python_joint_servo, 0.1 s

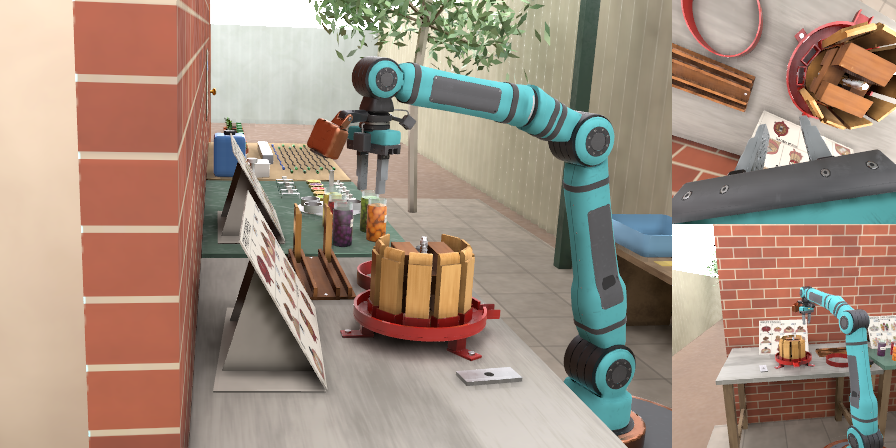R joints -10 9 72 0 99 -20, 722 121 286, 1 0 -100, -51 86 -1, 42. Camera 1168 1721 594, -22 -95 -23, -98 22 4
arm.servo_j([-0.182, 0.150, 1.261, -0.004, 1.722, -0.354])
arm.gripper.move(0.042)

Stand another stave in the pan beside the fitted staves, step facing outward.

arm.servo_j([-0.081, 0.128, 1.337, -0.005, 1.670, -0.124])
